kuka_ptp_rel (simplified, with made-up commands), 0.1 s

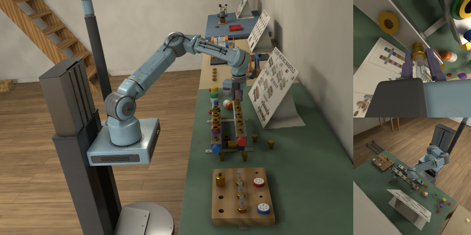R joints -50 60 -76 90 31 93 59, 602 101 955, -1 0 -100, -87 50 1, 26. Torso joints 488. Base. Camera 538 -1336 1591, -15 89 -44, 99 11 -11

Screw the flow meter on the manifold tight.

GRIP(36.6)
